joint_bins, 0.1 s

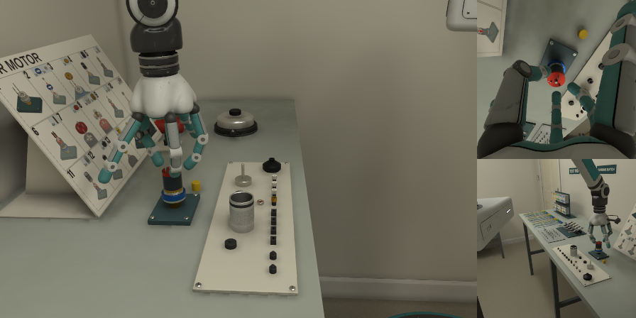R joints -38 59 80 -1 41 -133, 547 380 944, 0 -1 -100, -99 14 0, 40, tips 0 -28 147, 108 -35 134, 17 23 147, -17 23 147, -107 -35 134. Torso joints 861. Camera 161 889 1212, 42 -82 -39, -90 -44 -3

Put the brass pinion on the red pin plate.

129 125 129 131 129 125 65 128 128 128 129 128 127 128 128 128 128 128 128 128 128 128 128
